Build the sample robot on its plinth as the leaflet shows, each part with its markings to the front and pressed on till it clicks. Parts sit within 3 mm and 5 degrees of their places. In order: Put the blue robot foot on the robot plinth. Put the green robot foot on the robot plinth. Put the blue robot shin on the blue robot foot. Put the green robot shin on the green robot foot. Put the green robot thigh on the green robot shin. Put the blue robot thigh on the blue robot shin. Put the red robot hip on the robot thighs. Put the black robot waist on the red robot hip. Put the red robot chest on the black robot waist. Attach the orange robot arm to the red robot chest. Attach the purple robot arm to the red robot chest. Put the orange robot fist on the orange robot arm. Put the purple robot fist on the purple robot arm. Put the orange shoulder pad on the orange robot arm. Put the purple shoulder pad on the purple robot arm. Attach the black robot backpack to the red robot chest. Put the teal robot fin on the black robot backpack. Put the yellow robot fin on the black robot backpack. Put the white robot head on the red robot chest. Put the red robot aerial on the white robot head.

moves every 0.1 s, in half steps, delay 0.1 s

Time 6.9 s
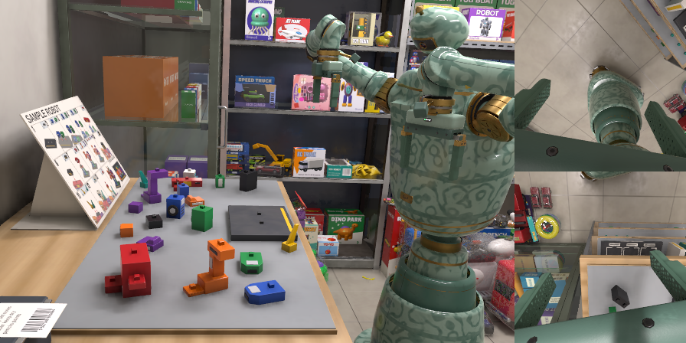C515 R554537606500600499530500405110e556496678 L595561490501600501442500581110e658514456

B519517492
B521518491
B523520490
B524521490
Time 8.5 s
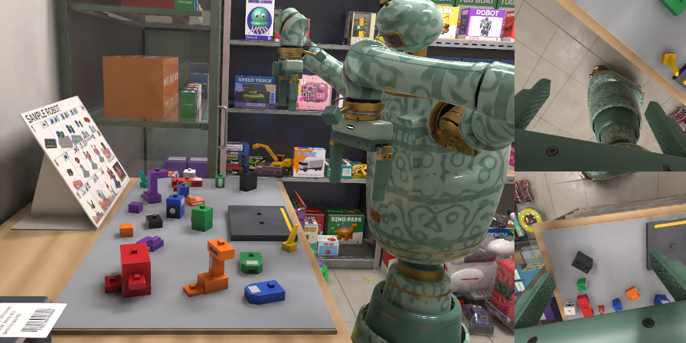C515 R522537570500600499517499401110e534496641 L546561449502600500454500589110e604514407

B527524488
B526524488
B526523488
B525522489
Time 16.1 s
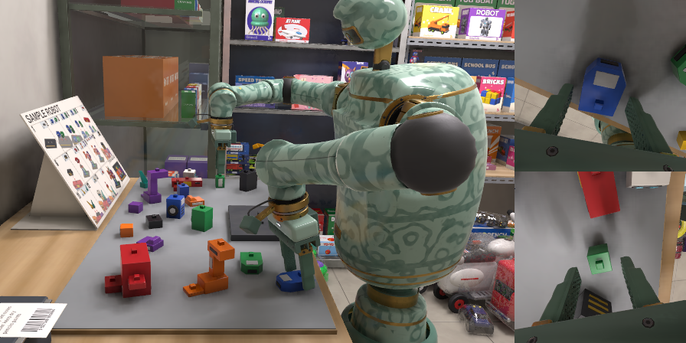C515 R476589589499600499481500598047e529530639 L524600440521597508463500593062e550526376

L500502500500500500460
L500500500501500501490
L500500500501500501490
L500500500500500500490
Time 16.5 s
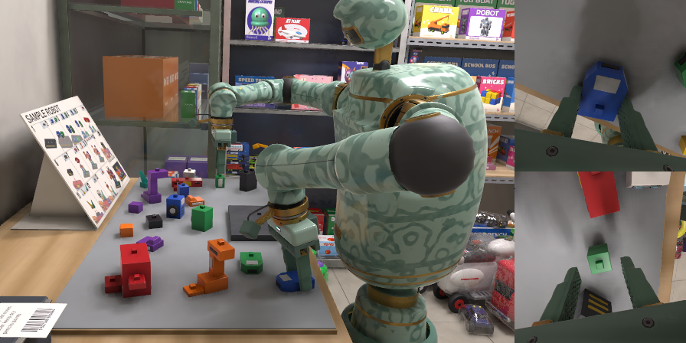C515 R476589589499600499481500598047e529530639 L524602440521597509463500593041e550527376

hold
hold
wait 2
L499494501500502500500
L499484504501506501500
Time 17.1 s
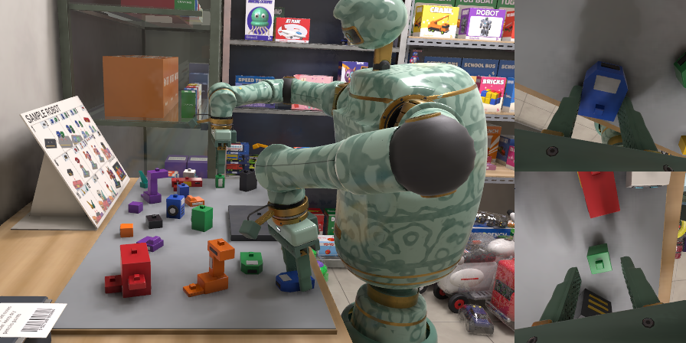C515 R476589589499600499481500598047e529530639 L524602440521597509462500593041e549527376

L492470511504518504500
L485458518504532507500
L476448527506546508500
L471444536509560511500
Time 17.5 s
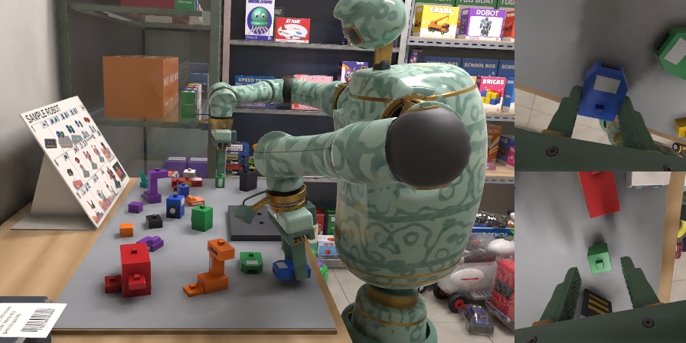C515 R476589589499600499481500598047e529530639 L522596442519598508476497597041e547524377

L468450541510566513500
L471458544507568513500
L473472544507568513500
L475486543507568513500e461474531
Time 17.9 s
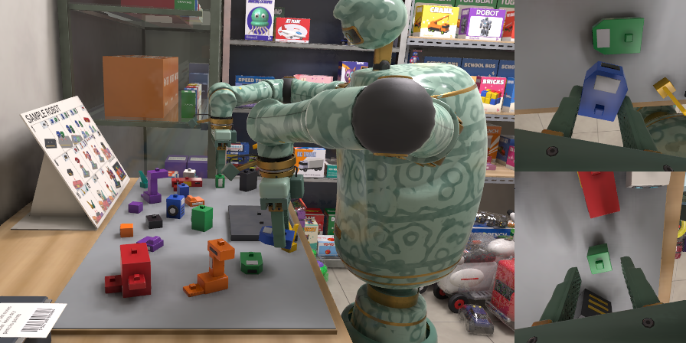C515 R476589589499600500481500598047e529530639 L515585451513599506526491596041e538516383

L476494544504570513500e458472534
L479498544504570513500
L482500544503570511500
L482498544502570513500
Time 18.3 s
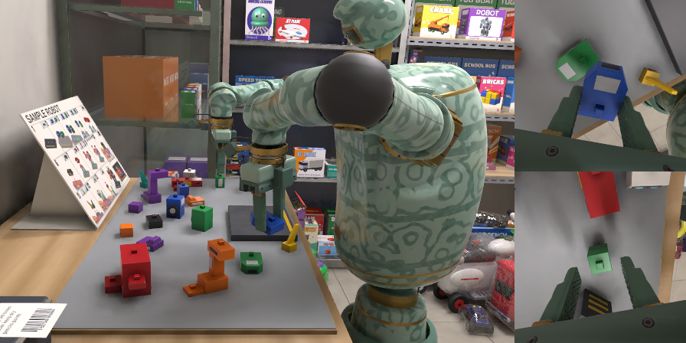C515 R476589589499600499481500598047e529530639 L510583460506600505572492569041e528511391

L485498547500570511500
L488500547500570511500
L490498547497570511500
L492498545497570511500e472474551
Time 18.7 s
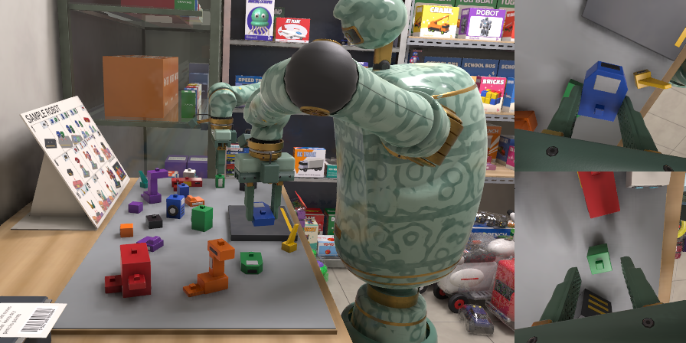C515 R476589589499600500481500598047e529530639 L506583471500600503598500521041e519508401

L493500547496570510500e473474553
L498500548493570510500e472482554
L500504548493570510500
L500508548493568510500
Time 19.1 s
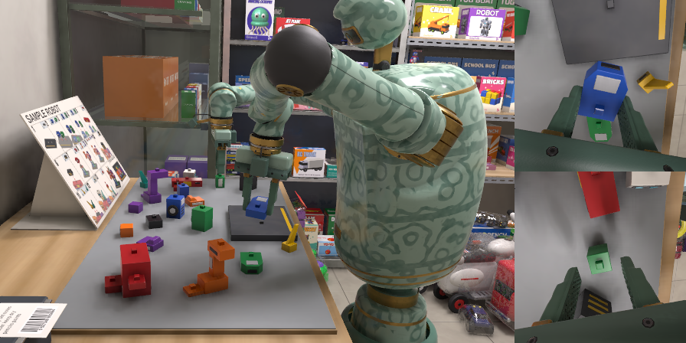C515 R476589589499600500481500598047e529530639 L504583481493600501594507467041e513503413

L503512548490570510500
L507518549489570509500
L509520551489568509500
L510522549487568507500
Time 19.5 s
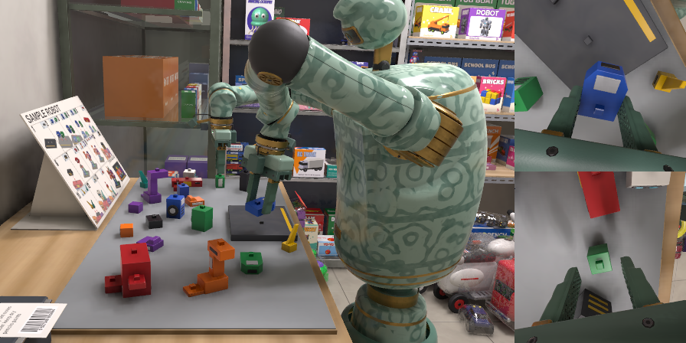C515 R476589589499600500481500598047e529530639 L505586492486599500563509423041e507500427

L510522544487562507500
L510520538489552506500
L509518528493536504500
L506516517496522504500
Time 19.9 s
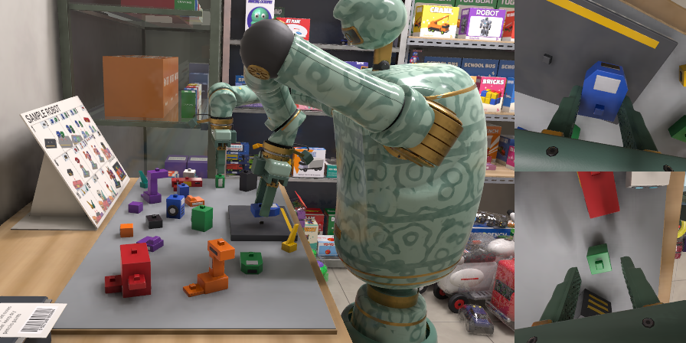C515 R476589589499600500481500598047e529530639 L507591502480598498520502402041e504499443

L503512506
L501506501500502500500
hold
hold
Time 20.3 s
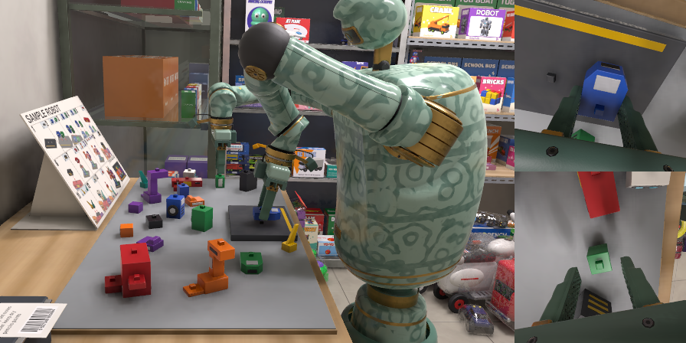C515 R476589589499600499481500598047e529530639 L507594504478598498510500400041e504500447

L501500499
hold
L503500500
L503504500
L503506500499500499500
L501504501
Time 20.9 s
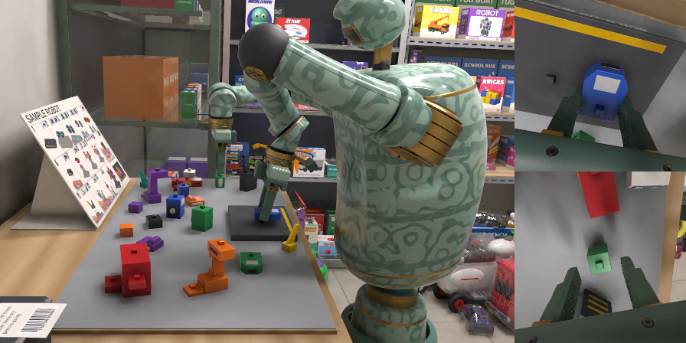C515 R476589589499600499481500598047e529530639 L508595504478598498510500400041e503501447

L501504501
L501506499
L501508499
L500508500
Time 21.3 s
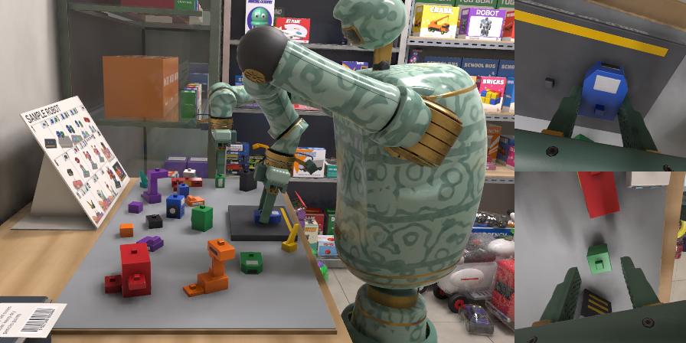C515 R476589589499600499481500598047e529530639 L508596504479598498510500400041e503502448

L500506500
hold
hold
hold
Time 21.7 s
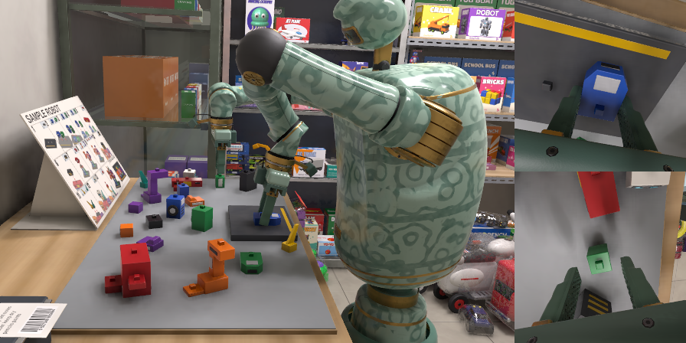C515 R476589589499600499481500598047e529530639 L508597504479598498510500400041e502503448

L501506499
L501514499
L500514500
hold
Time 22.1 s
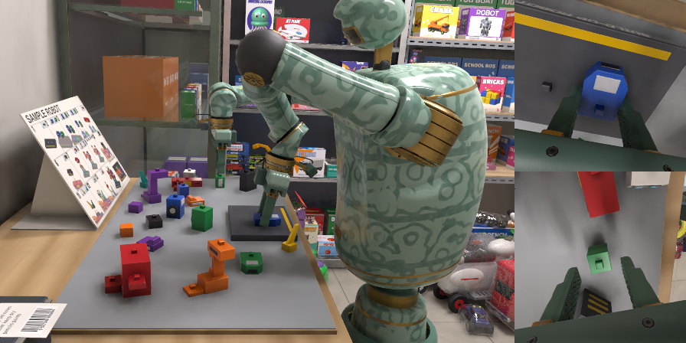C515 R476589589499600499481500598047e529530639 L508598504479598498510500400041e502503448

L500504500
L500498500
L501496499
hold
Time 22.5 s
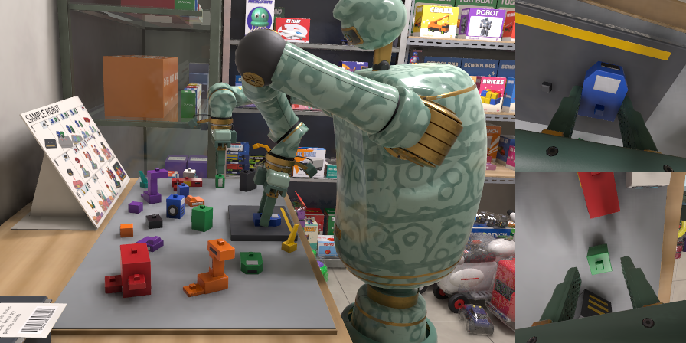C515 R476589589499600499481500598047e529531639 L508598504479598498510500400041e502503448

hold
L500496500500502500515
hold
L501496499500500500500
hold
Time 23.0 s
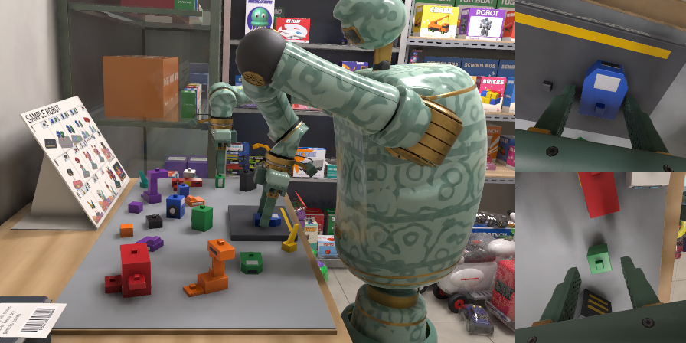C515 R476589589499600499481500598047e529530639 L508597504479598498509500400056e502503448

hold
hold
L500486500
L500472497
L500454486500500497500
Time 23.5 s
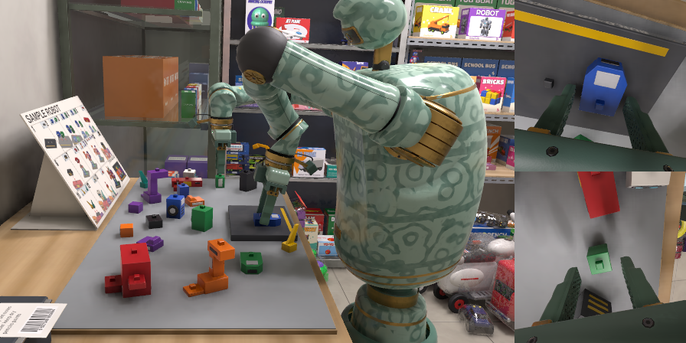C515 R476589589499600499481500598047e529530639 L508595504479598498509500400056e503502447

L498444470500500497526
L494458441500500494500
L490476414500502489500
L487496391501502484500
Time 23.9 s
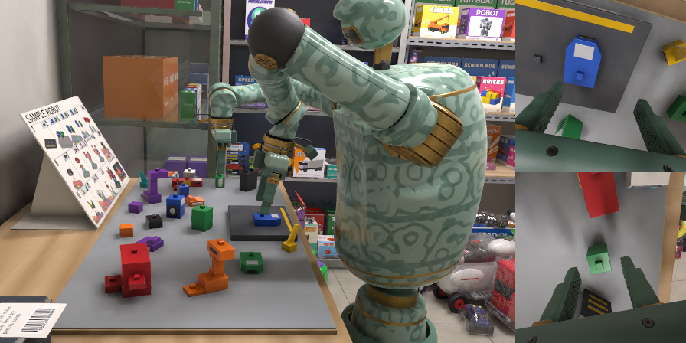C515 R476589589499600499481501598047e529530639 L507586495483598499509500400082e507496436

L486510377500502483500
L488520376500502483500
L488528381500500486500
L489530405500500489500e546540422
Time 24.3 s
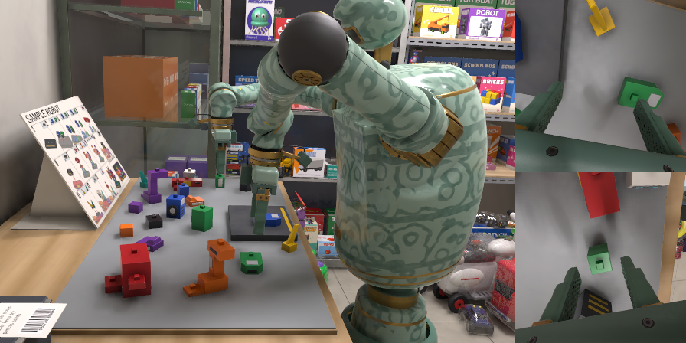C515 R476589589499600499481500598047e529530639 L504588469495600501507501400082e518499408

L492528431499500490500e532544442
L495520459e518536465
L500514480e506524486
L499506493497500500500e500510494
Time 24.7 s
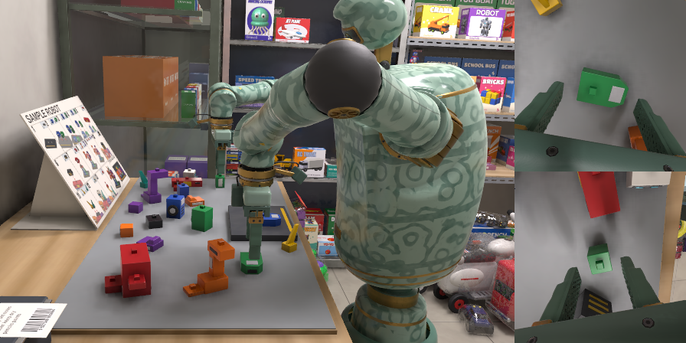C515 R476589589499600499481500598047e529530639 L502594456500600501507501400082e526508394

hold
hold
hold
L503510500
L503520500
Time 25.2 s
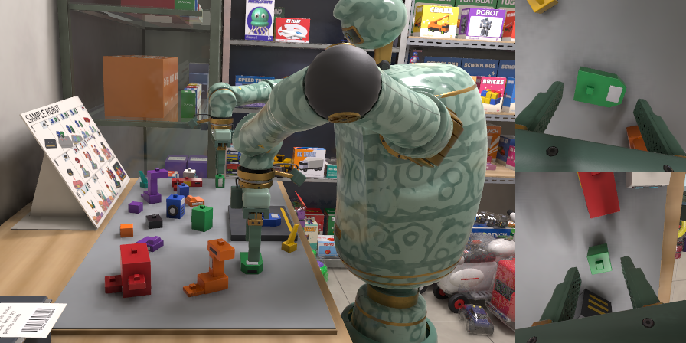C515 R476589589499600499481500598047e529530639 L502594455500600501507501400082e526509393

L500526500e491524497
L499528501e493534496
L500524500e493528499
L501518499500500500460e497512497
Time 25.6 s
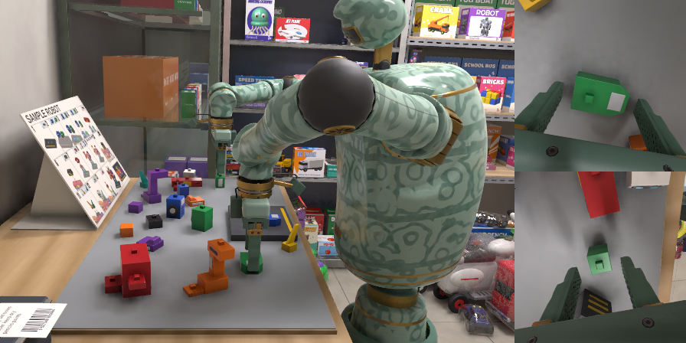C515 R476589589499600499481500598047e529530639 L502600455501600500507500400082e524514393

L501508499500500500460
L501502501500500500460
L501500501
hold
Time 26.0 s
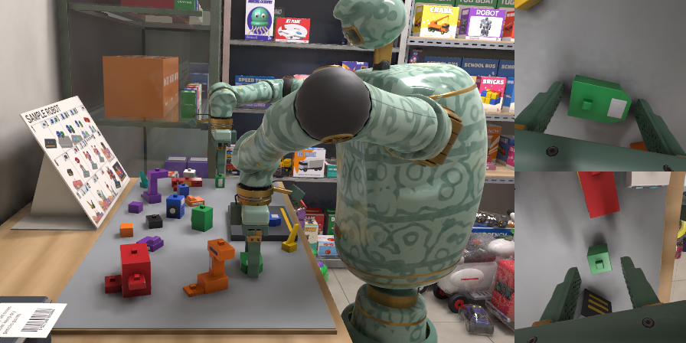C515 R476589589499600499481500598047e529530639 L502602455501600500507500400082e524516393

L500498500500500500490
L501500499500500500490
L501500501501500501490
L501498501
L500498500500500500500
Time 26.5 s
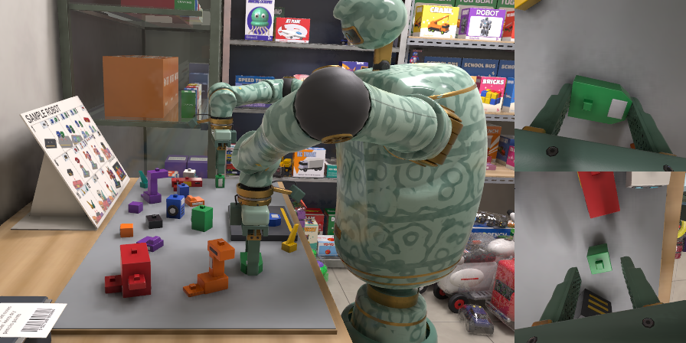C515 R476589589499600499481500598047e529530639 L502602455501600500507500400061e524516393

hold
hold
hold
L503494500
L501488501
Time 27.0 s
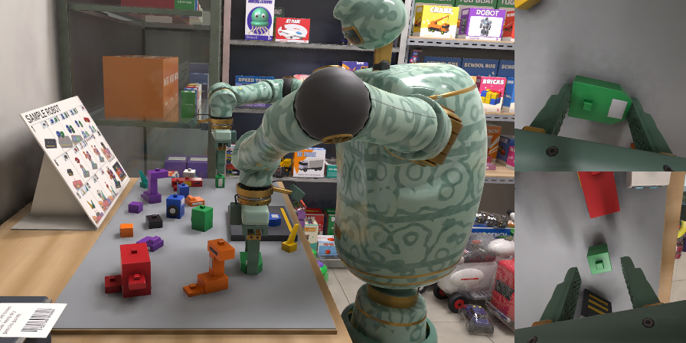C515 R476589589499600499481500598047e529530639 L502602455501600500507500400061e524516393

L502478513500492500500
L504468527500480500500
L507460552500462500500
L509454579500444500500
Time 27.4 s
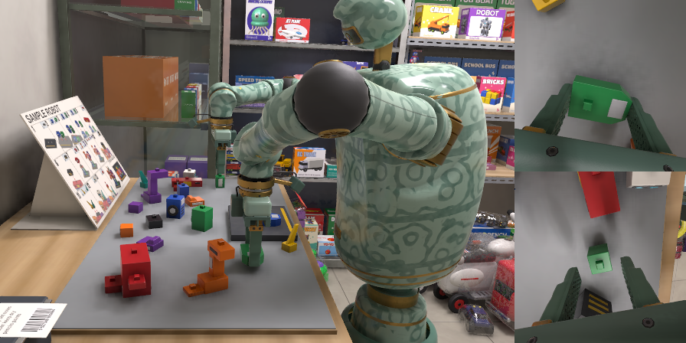C515 R476589589499600499481500598047e529530639 L502598458500600500514500401061e523514395

L512456599500432500500
L513460612501424499500
L515468616503420500500
L514476617501416501500
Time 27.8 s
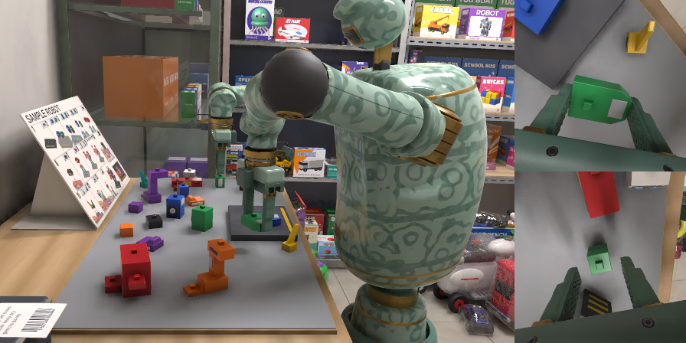C515 R476589589499600500481500598047e529530639 L505588479501600499561499420061e511511411

L514488617503416500500
L514502614503420500500
L513516603501428501500
L512526590501436501500
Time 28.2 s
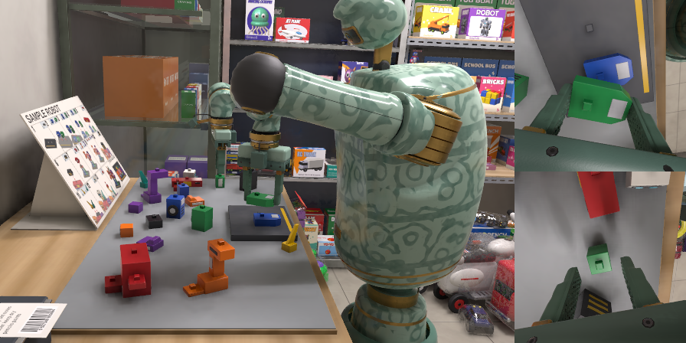C515 R476589589499600500481500598047e529530639 L507585504501600499596499472061e501513435

L508534564501454501500
L503538537501474501500
L500530517501488501500
L500518506
